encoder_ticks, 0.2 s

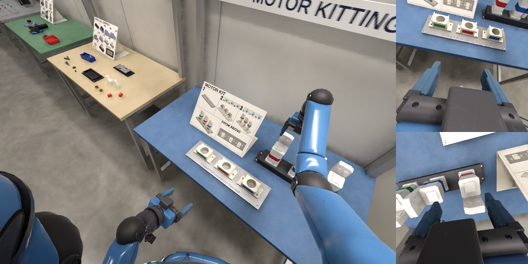R joints 10 45 67 0 -112 -158, 664 -313 275, 0 0 -100, 52 85 0, 88. L joints -4 -45 142 26 -51 -33, 322 125 224, 68 -38 -62, -48 -88 1, 82. Torso joints 832. Base. Camera 106 14 903, 63 12 -77, 19 -98 0
2157,2560,2805,2051,778,252,88,2007,1536,3659,2340,1469,1673,82,832,0,0,2048

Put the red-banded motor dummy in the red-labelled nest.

2147,2546,2786,2043,826,253,88,2013,1536,3658,2345,1467,1667,82,832,0,0,2048
